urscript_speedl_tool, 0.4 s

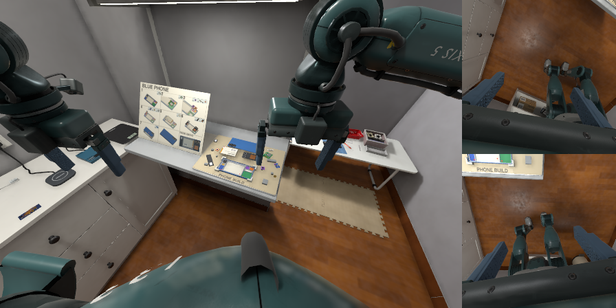R 119 223 220, 1 100 0, 99 -1 -12, 110. L -289 236 216, 0 100 1, 99 0 -12, 110. Base. Camera 542, 0 68 73, 100 0 0

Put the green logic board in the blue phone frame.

speedl(in_tool([0.000, 0.000, 0.000, 0.00, 0.00, 0.00]), a=5) # right
rq_move(0) # right
speedl(in_tool([0.000, 0.000, 0.000, 0.00, 0.00, 0.00]), a=5) # left
rq_move(0) # left
set_base([0.117, 0.126, -0.132])
